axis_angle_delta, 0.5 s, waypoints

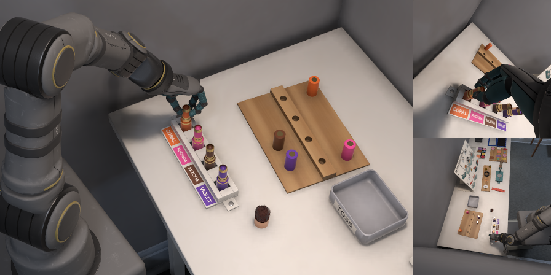R 420 129 69, 0 0 -100, 90 -44 0, 8, tips 13 29 104, 20 48 106, 5 51 106. Base. Camera -61 -569 1107, 36 48 -80, 80 -60 1

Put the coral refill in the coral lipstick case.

position: 0.0 -0.1 0.4; gripper: 1.1; thumb: 0.0 -0.1 0.0; index: 0.0 0.1 0.0; middle: 0.0 0.2 0.0
base: 0.0 0.0 0.0
